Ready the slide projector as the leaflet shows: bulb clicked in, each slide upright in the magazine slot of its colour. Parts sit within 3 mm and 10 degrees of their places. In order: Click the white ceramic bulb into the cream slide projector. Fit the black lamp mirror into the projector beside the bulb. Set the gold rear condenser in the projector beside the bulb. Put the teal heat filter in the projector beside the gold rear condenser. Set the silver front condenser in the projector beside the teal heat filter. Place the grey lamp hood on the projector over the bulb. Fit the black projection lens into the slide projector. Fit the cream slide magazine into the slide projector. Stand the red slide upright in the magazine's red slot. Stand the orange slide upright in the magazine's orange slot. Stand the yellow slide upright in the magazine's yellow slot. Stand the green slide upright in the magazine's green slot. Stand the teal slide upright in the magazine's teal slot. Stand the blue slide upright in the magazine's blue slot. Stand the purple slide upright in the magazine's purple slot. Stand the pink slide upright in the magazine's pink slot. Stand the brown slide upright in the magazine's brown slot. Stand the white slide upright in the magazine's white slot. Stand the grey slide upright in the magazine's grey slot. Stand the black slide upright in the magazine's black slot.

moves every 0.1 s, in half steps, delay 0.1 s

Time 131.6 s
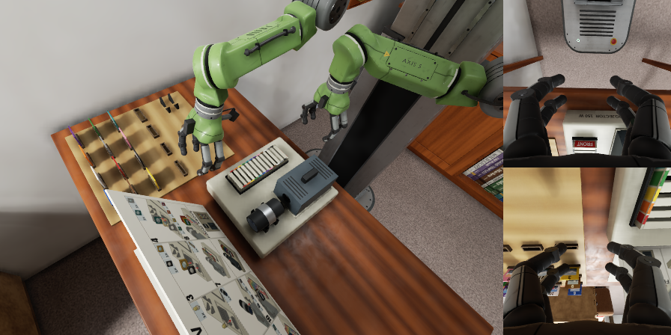C557 R477631339478596481563499422059t519462647i518538647m482538646r482462646e546560403 L563634377500600501563500422067t518541646i518459646m482459646r482541646e635568348

R501498498
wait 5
L501500502
hold
hold
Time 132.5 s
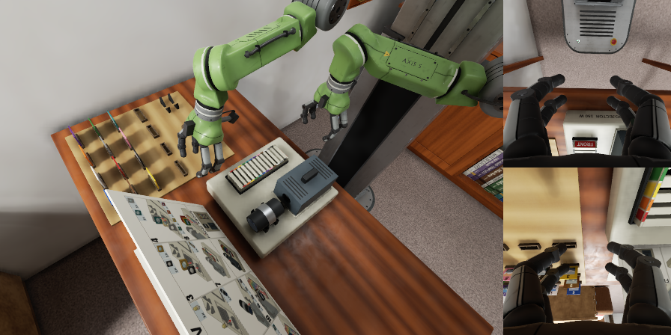C557 R476631338478596481563499422059t519462647i518538647m482538646r482462646e545560403 L563634377500600501563500422067t518541646i518459646m482459646r482541646e635568348

hold
B502498500
B509491500
B520481500
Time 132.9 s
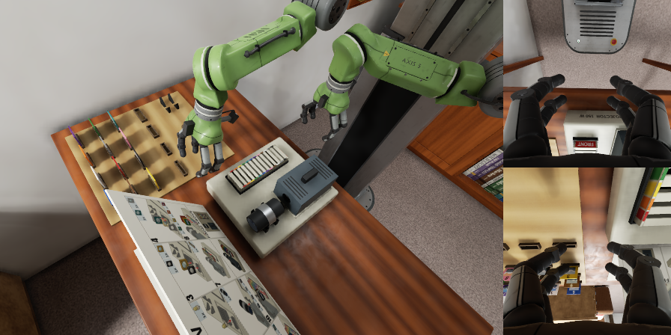C557 R476631338477596481563499422059t519462647i518538647m482538646r482462646e545560403 L563634377500600501563501422067t518541646i518459646m482459646r482541646e634568348

R494504500500500500500 B530472500
B536464499
B541459499
R495502503 B543458499
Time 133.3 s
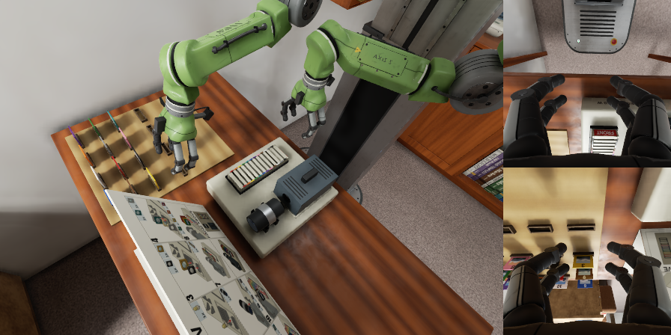C557 R457631340477595481563500422059t519462647i518538647m482538646r482462646e529560404 L544634379500600501563501422067t518541646i518459646m482459646r482541646e618568350

B542460499
B538463499
L509498498499500502500 B531469500
B523478500
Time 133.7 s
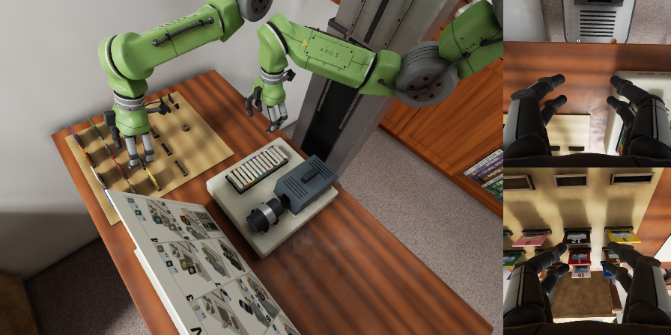C557 R431632343478596481563499422059t519462647i518538647m482538646r482462646e504560407 L519634381501600501563500422067t518541646i518459646m482459646r482541646e593568352

B513488500
hold
hold
hold
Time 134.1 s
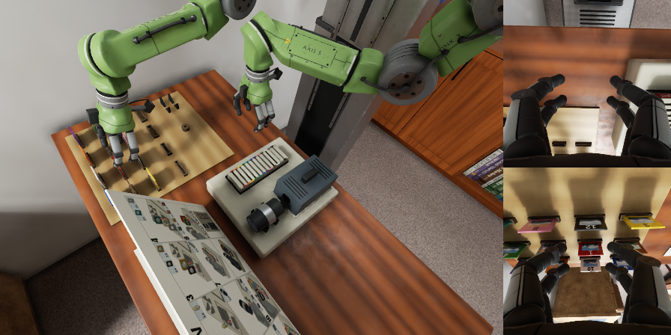C557 R425632343478596481563499422059t519462647i518538647m482538646r482462646e496560408 L512634382500600500563500422067t518541646i518459646m482459646r482541646e585568353

hold
hold
hold
hold
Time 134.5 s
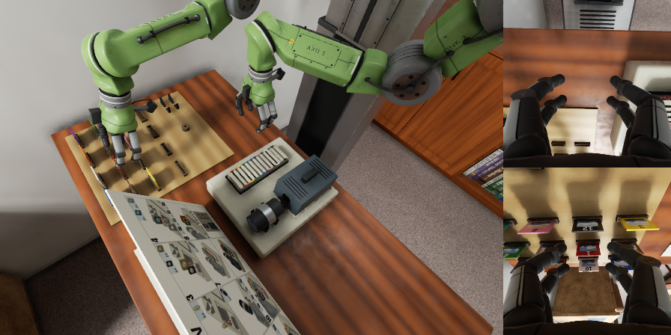C557 R426631343477596481563500422059t519462647i518538647m482538646r482462646e495560407 L513634382500600501562500422067t518541646i518459646m482459646r482541646e585568353

hold
hold
hold
R503506497
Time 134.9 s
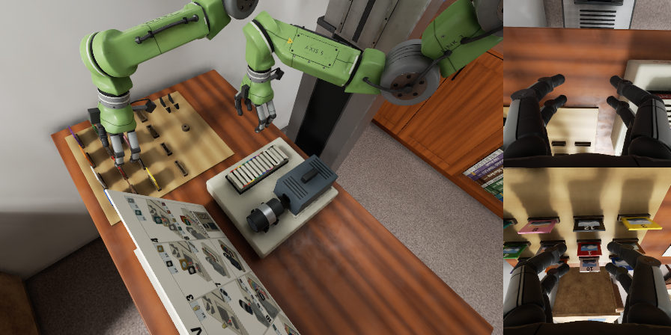C557 R426631343477596481563500422059t519462647i518538647m482538646r482462646e495560408 L513634382500600500563500422067t518541646i518459646m482459646r482541646e584568353

R500518494
R499530496
R501536498
R502530499499498502500
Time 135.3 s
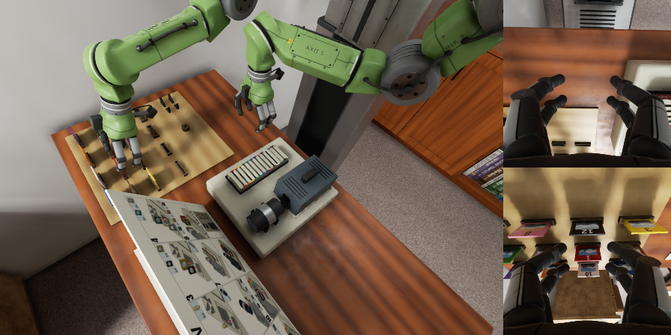C557 R426636342477596481563500422059t519462647i518538647m482538646r482462646e494560406 L513634382500600501563500422067t518541646i518459646m482459646r482541646e585568353

R504520499
R504510501
R502504501
hold
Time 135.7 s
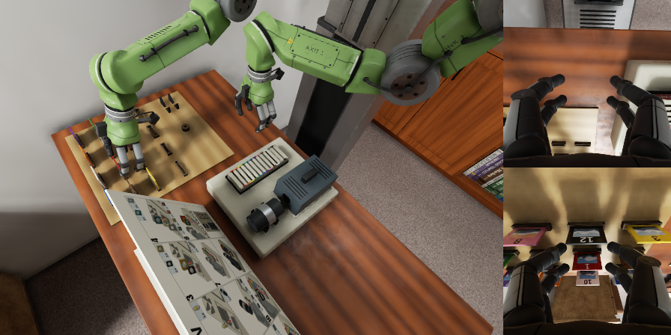C557 R426640342477595481564500423059t519462647i518538647m482538646r482462646e494561406 L513634382500600500563500422067t518541646i518459646m482459646r482541646e585568353

hold
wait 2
Rt500503500i500497500m500497500r500503500
Rt500505500i500495500m500495500r500505500
Rt500505500i500495500
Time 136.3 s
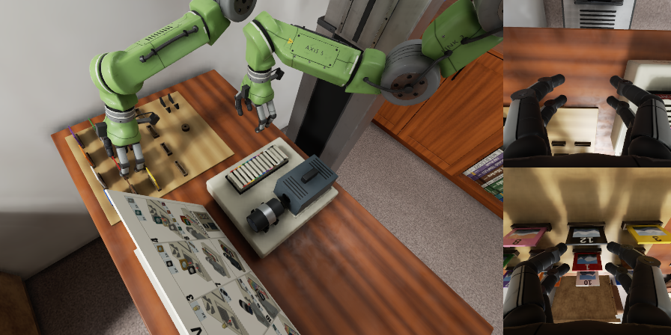C557 R426641342477595481564500423057t519464647i518537647m482537646r482463646e494561406 L513634382500600501563500422067t518541646i518459646m482459646r482541646e585568353

Rt500501500i500499500m500499500r500501500
Rt500504499i500494499m500494499r500506499
Rt500502500i500498500m500498500r500502500
Rt500503500i500496500m500496500r500504500
Rt500505499i500493499m500492499r500508499
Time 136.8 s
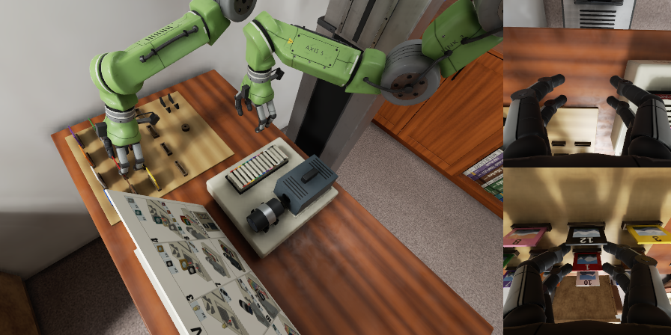C557 R426641342477595481564500423046t519469646i518531646m482532646r482468646e494561406 L513634382500600501563500422067t518541646i518459646m482459646r482541646e585568353

Rt500499500i500501500m500499500r500501500
R501490502t500498500i500502500 L500496494
R501480502 L496492484
R502466501 L492486469
